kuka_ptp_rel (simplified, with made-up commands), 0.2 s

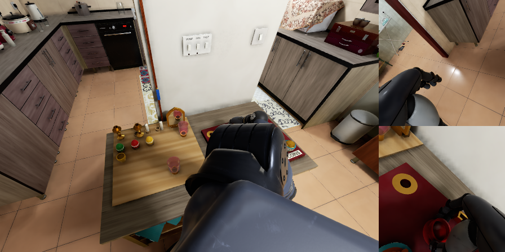R joints -28 22 70 82 55 -61 -37, 141 -702 48, 0 0 -100, 82 -57 0, 37, tips 15 20 124, 24 71 126, 7 72 126, -10 43 56, -22 42 51. L joints 60 92 -67 141 52 -69 69, 400 340 297, 0 0 -100, -98 -20 0, 96, tips 15 12 123, 21 -106 124, 4 -106 125, -13 -107 122, -28 -104 102. Torso joints 815. Base. Head -61 47. Camera 88 -70 726, 33 -60 -73, -88 -48 0

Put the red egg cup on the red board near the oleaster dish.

R: GRIP(40.5)
R: SET_thumb({thumb_x -0.2, thumb_y -4.0, thumb_z 0.3})
R: SET_index({index_x 0.4, index_y 4.3, index_z 0.4})
R: SET_middle({middle_x 0.1, middle_y 4.4, middle_z 0.3})
